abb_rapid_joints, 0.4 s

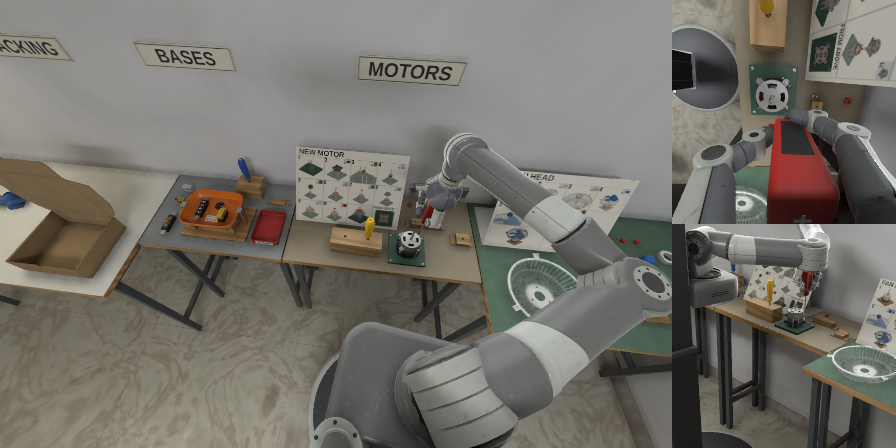R joints 56 91 96 111 128 -115 -94, 575 6 206, 4 2 -100, 99 12 4, 35, tips 0 -23 174, 30 15 176, 0 36 179, -30 18 176. Torso joints 857. Base. Camera 9 175 914, 54 14 -83, 26 -97 0
MoveAbsJ [56.0,91.3,96.3,111.1,128.4,-115.2,-93.8], vmax, fine, tool0;
g_MoveTo 35.3;
Set_thumb [0.0,-22.9,174.3];
Set_index [30.3,15.1,176.1];
Set_middle [0.0,35.7,179.2];
Set_ring [-30.3,18.0,176.4];
Set_torso [857.2];
Set_base [0.0,0.0,0.0];

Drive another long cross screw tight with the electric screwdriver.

MoveAbsJ [56.0,91.9,95.8,111.0,127.3,-114.8,-94.1], vmax, fine, tool0;
g_MoveTo 20.2;
Set_thumb [0.0,-1.7,166.0];
Set_index [30.3,15.0,176.2];
Set_middle [0.0,2.4,167.8];
Set_ring [-30.3,15.9,175.9];
